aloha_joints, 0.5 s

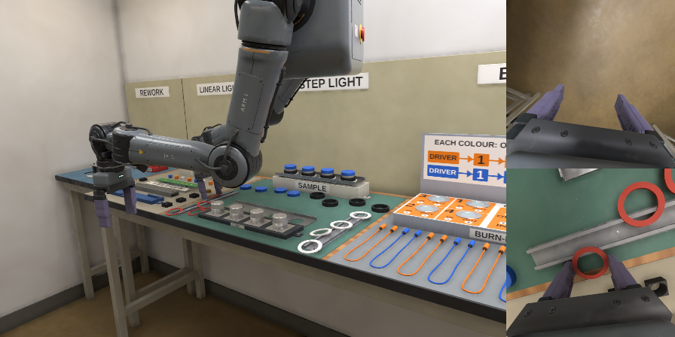R joints 34 9 15 40 6 -84 5, 538 -401 16, -16 6 -98, 46 89 -2, 63. L joints 12 -3 -2 91 -11 -104 13, 500 199 132, 0 0 -100, 0 100 0, 94. Torso joints 570. Base. Camera -195 994 450, 36 -91 -21, -93 -35 -6
[0.218, -0.054, -0.031, 1.586, -0.196, -1.811, 0.232, 1.00, 0.588, 0.156, 0.266, 0.690, 0.097, -1.470, 0.083, 0.67, 0.570, 0.000, 0.000, 0.000]

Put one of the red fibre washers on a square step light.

[0.217, -0.054, -0.030, 1.588, -0.196, -1.811, 0.232, 1.00, 0.458, 0.117, 0.233, 1.035, 0.133, -1.669, 0.092, 0.63, 0.569, 0.000, 0.000, 0.000]
